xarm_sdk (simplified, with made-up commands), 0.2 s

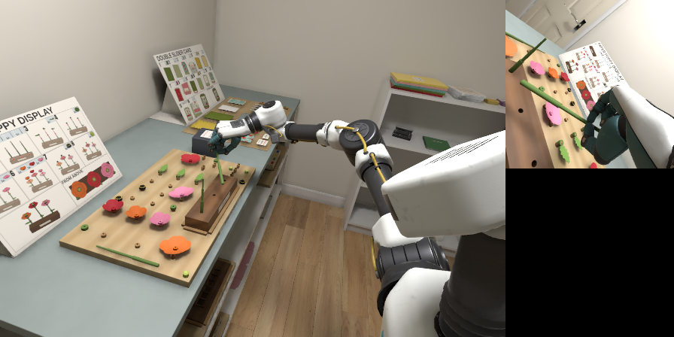R 584 -563 162, 46 6 -88, 66 64 39, 0, tips 18 38 106, 19 53 108, 7 44 63, -10 43 57, -21 39 53. Base. Camera 272 274 618, 19 -85 -49, -96 -27 11
arm.set_servo_cartesian([583.9, -562.9, 162.3, 156.1, 15.0, 127.6])
arm.set_gripper_position(0)
arm.move_thumb(17.9, 38.1, 106.3)
arm.move_index(18.9, 53.0, 108.4)
arm.move_middle(6.7, 44.5, 63.0)
arm.move_ring(-10.4, 42.8, 56.5)
arm.move_little(-21.1, 39.3, 52.9)
base.move(0.0, 0.0, 0.0)

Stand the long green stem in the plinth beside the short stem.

arm.set_servo_cartesian([580.8, -547.5, 175.5, 150.8, 26.1, 137.3])
arm.set_gripper_position(3)
arm.move_thumb(18.8, 47.6, 101.8)
arm.move_index(21.3, 41.9, 101.0)
arm.move_middle(6.6, 44.5, 63.6)
arm.move_ring(-10.6, 43.0, 56.2)
arm.move_little(-20.4, 39.2, 53.3)
base.move(0.2, -0.1, 0.0)
